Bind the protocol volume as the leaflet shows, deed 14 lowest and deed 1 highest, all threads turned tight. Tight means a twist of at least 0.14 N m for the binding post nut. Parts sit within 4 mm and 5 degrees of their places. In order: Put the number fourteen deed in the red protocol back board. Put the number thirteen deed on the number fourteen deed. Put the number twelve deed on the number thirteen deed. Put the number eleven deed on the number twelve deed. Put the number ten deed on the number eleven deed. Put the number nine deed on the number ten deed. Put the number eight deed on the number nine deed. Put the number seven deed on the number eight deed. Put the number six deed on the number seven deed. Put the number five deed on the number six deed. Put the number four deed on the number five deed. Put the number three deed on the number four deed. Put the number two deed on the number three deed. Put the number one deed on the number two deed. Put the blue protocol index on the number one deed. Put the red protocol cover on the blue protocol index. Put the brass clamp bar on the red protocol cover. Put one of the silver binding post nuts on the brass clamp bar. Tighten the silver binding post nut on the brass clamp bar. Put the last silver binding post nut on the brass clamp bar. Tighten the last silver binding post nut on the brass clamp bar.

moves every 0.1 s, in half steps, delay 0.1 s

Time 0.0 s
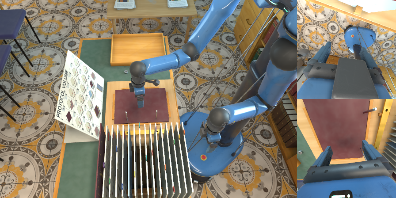C556 R487745417500600500515500401094e554701460 L567745356500600500485500599094e634712392

hold
R500494500 L500494500
R500480500e500482500 L500480500e500482500
R500466500e500464500 L500466500e500464500
R500460500e500458500 L500460500e501456502
R503468501e501464502 L501468502e503464501
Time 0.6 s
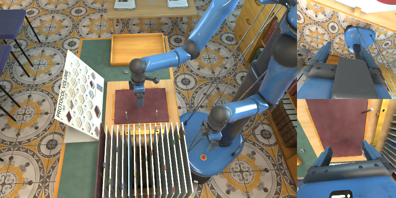C556 R487739417500600500515500401094e554695460 L567739356500600500485500599094e634706391

R503482501e501480502 L500482500e501478502
hold
hold
hold
hold
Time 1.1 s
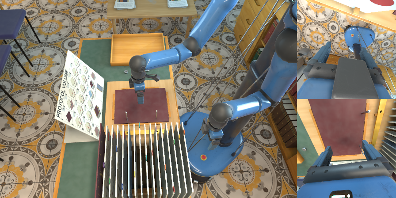C556 R488736417500600500515500401094e554692460 L567736356500600500485500599094e634703392

R498496501497506499460
R498492501496512495460
R496488500493520494460
R495486498490526493500
R493482499490530492460
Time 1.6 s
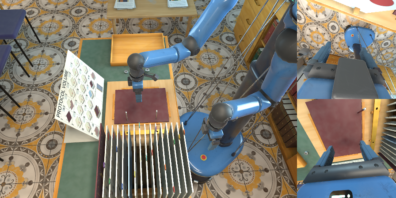C556 R487734417504600494501494400067e552691460 L567736356500600500485500599094e634703391

R493480499487534491460
R493480499487534491460
R493480499486534489500
R493480499486534489500
R491480500489534490500
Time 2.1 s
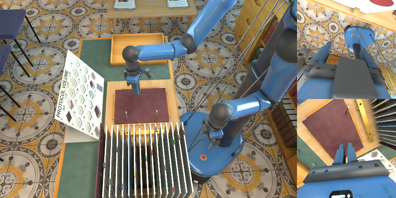C556 R484729417509598480467484407013e549690463 L567736356500600500485500599094e634703391

R491480500489534490500
R493480499486534489500
R493480499486534489500
R491480500489534490500
R491480500489536490500
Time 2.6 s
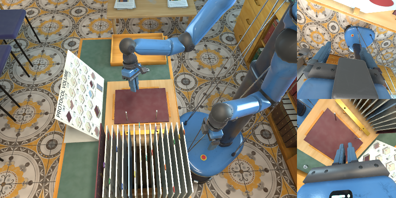C556 R482723417510593466437479425013e547690466 L567736356500600500485500599094e634703391

R490480498486534489500
R488480499486534489500
R488480499487534491500
R491480500487534491500
R489478501486534489500
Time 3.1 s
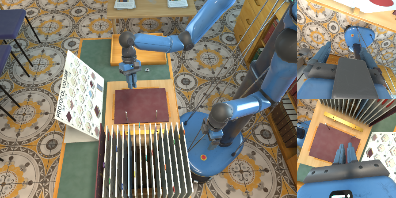C556 R479718416505587452414479453013e548692470 L567736356500600500485500599094e634703391

R488478499488534488500
R488480499489534490500
R489480501487534491500
R489480501486534489500
R489478501486534489500
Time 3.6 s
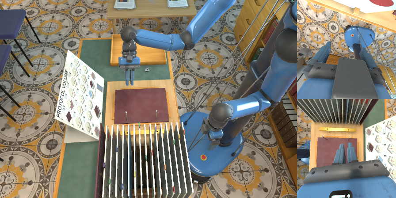C556 R476712416496581441402485486013e550693472 L567736356500600500485500599094e634703391

R489478501486534489500
R487480501488534488500
R487480500488532488500
R489482501489528490500
R492484502490524493500
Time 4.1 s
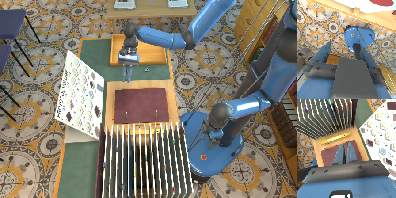C556 R473707416485574434402496518013e552695474 L567736356500600500485500599094e634703391

R494490501493518494500
R496494500496512495500
R498496501497506499500
R500498500
hold
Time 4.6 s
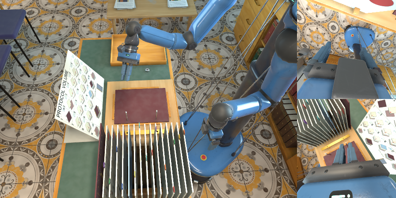C556 R472705417481572433404500528013e553696475 L567736356500600500485500599094e634703391

hold
B501503504
B502512517
B504524533
B505535548
B506543558
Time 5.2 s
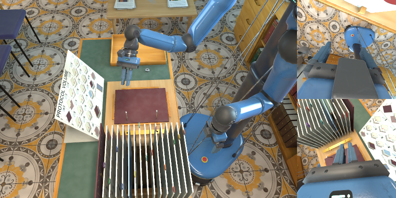C556 R473705401485571431402500521013e550696459 L573736347500600499478501598094e638703383

B506547564
B506546563
B505541557
B504532546
B503521531
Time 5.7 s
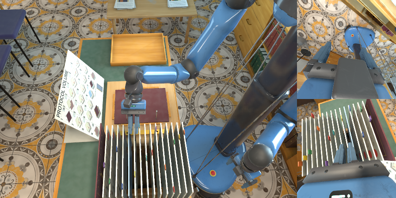C556 R488705340501572431400500498013e549696418 L597737310500600501456499590094e651703364

B501509514
hold
hold
L498498505
hold
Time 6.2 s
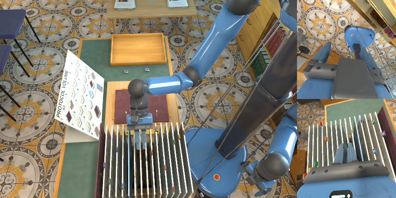C556 R491705333504572431400500494013e549696415 L601736308500600500453500588094e653703363

hold
hold
hold
hold
hold
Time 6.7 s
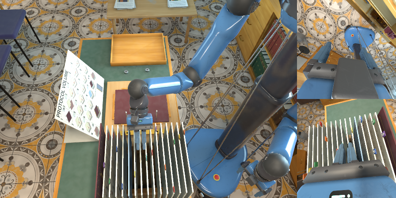C556 R492705332504572431400500494013e549696414 L602736307500600500453500588094e653703363

R498510492
R499522483
R500524480
R501520482500502500500
R499510489
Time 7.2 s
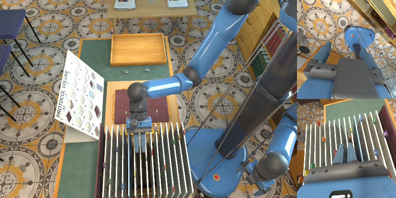C556 R491709329504572431400500494013e549695413 L601736307500600500453500588094e653703363

hold
hold
R501500502
R501504502
R501518502507500501500
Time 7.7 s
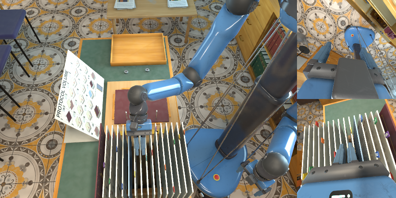C556 R491710328503572431400500495013e550696414 L601736307500600500453500588094e653703363

R501534502514500502500
R501540502513500500500
R499538503511500499500
R499532503
R501524502503500501500
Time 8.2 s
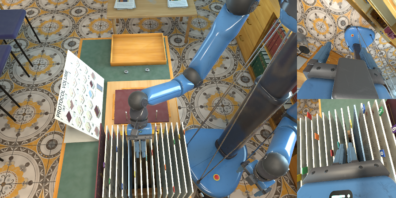C556 R491719329503578438400500495013e550695412 L601736307500600500453500588094e653703363

hold
R500502500
R500500500500500500487
hold
hold
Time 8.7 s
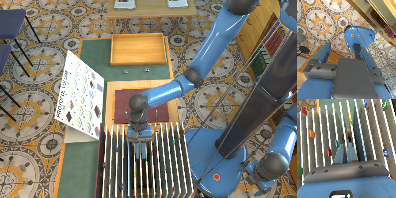C556 R491722329503579439400500495013e550696413 L601736307500600500453500588094e653703363

hold
hold
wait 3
R500486500
R500472500
R500454500497500499500
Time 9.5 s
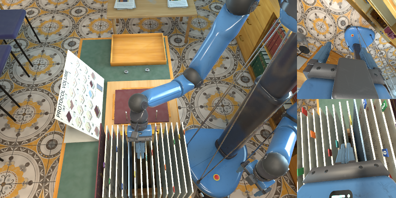C556 R491719329503579439400500495005e550695412 L601736307500600500453500588094e653703363

R500442504496500500500
R500424509494500501500
R500410515488500499500
R496406535483498497500
R491410553480498496500
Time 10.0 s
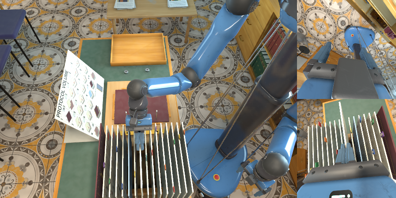C556 R490698333504573432400501495005e546694413 L601736307500600500453500588094e653703363

R486416566477498493500
R482424576476498491500
R480430582478500490500
R479434584477500489500
R477440588477502489500
